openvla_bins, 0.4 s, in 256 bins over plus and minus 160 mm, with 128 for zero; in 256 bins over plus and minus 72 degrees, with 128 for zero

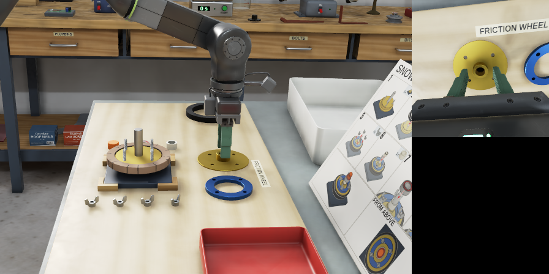R 39 22 1182, -3 93 37, 8 37 -92, 45. Base. Camera 500, 4 -93 -37

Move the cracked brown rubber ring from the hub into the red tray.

118 75 102 128 128 129 198 128 128 128
